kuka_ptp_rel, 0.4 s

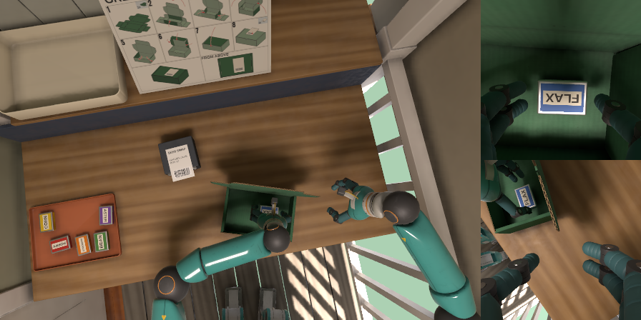R joints 105 61 -64 72 -76 87 -123, 618 -192 215, 8 29 -95, 94 -35 -3, 49, tips 0 -33 146, 12 32 147, -12 33 147. L joints 95 28 -66 82 -118 86 -24, 573 -18 49, 27 -2 -96, -10 -100 -1, 77, tips 0 47 146, 12 -47 147, -12 -46 147. Torso joints 421. Base. Camera 601 95 1089, 14 -1 -99, 2 -100 1

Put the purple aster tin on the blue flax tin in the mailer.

R: PTP_REL {A1 0.05, A2 -0.11, A3 -0.03, A4 -0.14, A5 -0.02, A6 0.03, A7 -0.02}
R: GRIP(49.6)
L: PTP_REL {A1 2.07, A2 8.91, A3 4.84, A4 7.62, A5 5.30, A6 7.65, A7 7.69}
L: GRIP(76.8)
